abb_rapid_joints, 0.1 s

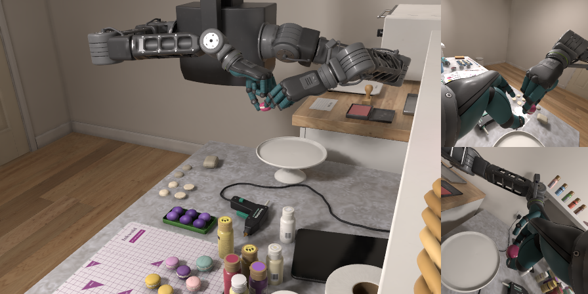R joints 94 3 -86 104 -109 44 -155, 343 269 247, 9 27 -96, 10 95 28, 16, tips 15 25 124, 15 69 125, 6 45 63, -10 42 56. L joints -37 73 49 119 133 -71 -5, 366 310 266, -31 -62 -72, -83 55 -12, 32, tips 15 -14 124, 15 -79 126, 6 -44 74, -10 -40 66. Torso joints 393. Base. Camera 1382 612 637, -82 -38 -43, -41 91 -3
T_ROB_R: MoveAbsJ [94.0,3.2,-85.7,103.7,-108.7,44.3,-154.5], vmax, fine, tool0;
T_ROB_R: g_MoveTo 16.4;
T_ROB_R: Set_thumb [15.0,25.3,124.2];
T_ROB_R: Set_index [15.2,68.7,125.2];
T_ROB_R: Set_middle [6.3,44.8,62.7];
T_ROB_R: Set_ring [-10.1,42.2,56.1];
T_ROB_L: MoveAbsJ [-36.7,73.4,49.3,119.1,133.1,-71.4,-4.9], vmax, fine, tool0;
T_ROB_L: g_MoveTo 32.0;
T_ROB_L: Set_thumb [14.7,-14.2,124.1];
T_ROB_L: Set_index [15.0,-78.9,125.7];
T_ROB_L: Set_middle [6.0,-43.6,73.8];
T_ROB_L: Set_ring [-10.0,-40.3,65.8];
Set_torso [393.4];
Set_base [0.0,0.0,0.0];

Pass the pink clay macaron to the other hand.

T_ROB_R: MoveAbsJ [93.9,3.3,-85.7,103.9,-108.9,44.0,-154.7], vmax, fine, tool0;
T_ROB_R: g_MoveTo 1.2;
T_ROB_R: Set_thumb [15.9,35.9,122.0];
T_ROB_R: Set_index [16.4,59.1,123.1];
T_ROB_R: Set_middle [6.3,44.9,62.6];
T_ROB_R: Set_ring [-10.1,42.2,56.0];
T_ROB_L: MoveAbsJ [-36.7,73.4,49.3,119.3,133.0,-71.3,-4.9], vmax, fine, tool0;
T_ROB_L: g_MoveTo 31.9;
T_ROB_L: Set_thumb [14.7,-14.1,124.1];
T_ROB_L: Set_index [15.0,-79.0,124.9];
T_ROB_L: Set_middle [6.0,-43.6,73.9];
T_ROB_L: Set_ring [-10.0,-40.3,65.9];
Set_base [0.0,-0.1,0.0];
